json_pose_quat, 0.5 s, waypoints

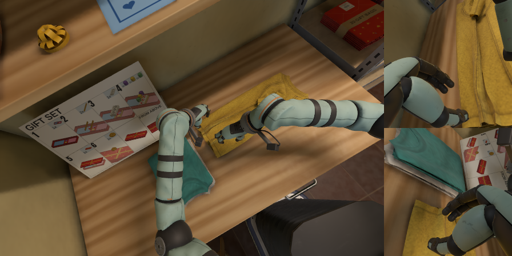R 495 167 72, 1 3 -100, 33 94 3, 38, tips 12 14 104, 18 65 105, 4 65 105. L 607 224 66, 2 -3 -100, -61 79 -4, 38, tips 13 -14 105, 18 -64 106, 3 -65 105. Base. Camera 348 257 655, 39 3 -92, -35 -92 -17
{"right": {"position": [0.495, 0.167, 0.072], "rotation": [0.003, 0.167, 0.986, 0.015], "gripper": 0.038, "thumb": [0.012, 0.014, 0.104], "index": [0.018, 0.065, 0.105], "middle": [0.004, 0.065, 0.105]}, "left": {"position": [0.607, 0.224, 0.066], "rotation": [0.005, -0.321, 0.947, -0.018], "gripper": 0.038, "thumb": [0.013, -0.014, 0.105], "index": [0.018, -0.064, 0.106], "middle": [0.003, -0.065, 0.105]}, "base": [0.000, 0.000, 0.000]}

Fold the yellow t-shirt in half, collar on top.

{"right": {"position": [0.499, 0.205, 0.044], "rotation": [0.002, 0.091, 0.996, 0.018], "index": [0.017, 0.065, 0.105]}, "left": {"position": [0.616, 0.224, 0.042], "rotation": [0.004, -0.235, 0.972, -0.019]}}
